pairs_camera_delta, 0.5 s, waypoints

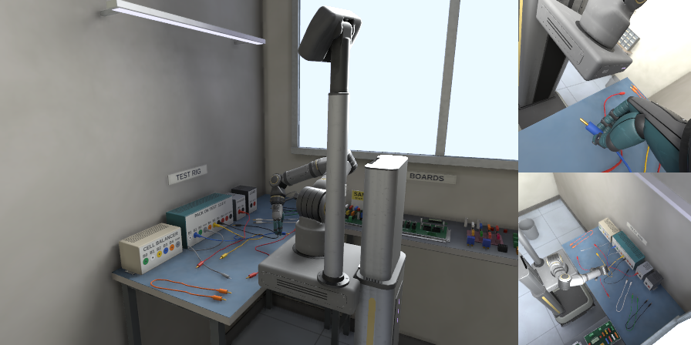R 89 249 1403, 13 97 22, -30 24 -92, 6, tips 12 30 105, 16 50 107, 4 49 105. Base. Camera 625, -2 -98 -22

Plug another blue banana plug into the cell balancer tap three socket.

position x=+0 y=-59 z=-14 rotation rx=-0.2 ry=+0.0 rz=-0.1 grip=-6 thumb thumb_x=+4 thumb_y=+23 thumb_z=-10 index index_x=+1 index_y=-18 index_z=-8 middle middle_x=+0 middle_y=-5 middle_z=-2 | base forward=+0 left=+0 turn_left=+0.0
